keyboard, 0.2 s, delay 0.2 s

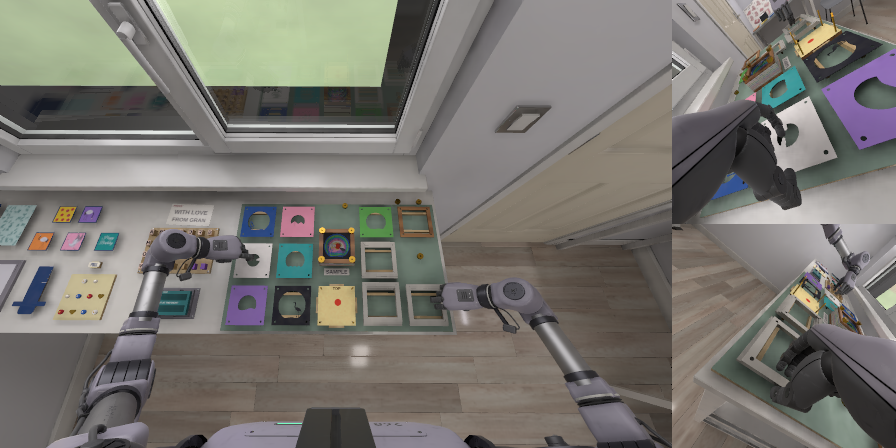R 354 781 24, 0 100 0, -100 0 0, 24, tips 15 28 124, 22 66 125, 5 66 126, -11 40 66, -27 37 60. L -337 776 171, 0 100 0, -98 0 -20, 30, tips 15 -16 109, 24 -77 109, 5 -44 74, -11 -40 66, -27 -37 59. Base. Head 0 69. Camera 814, 0 93 36, 100 0 0

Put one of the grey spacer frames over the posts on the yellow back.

R> x24 thumb 0 4 0 index 0 -4 0 middle 0 -4 0
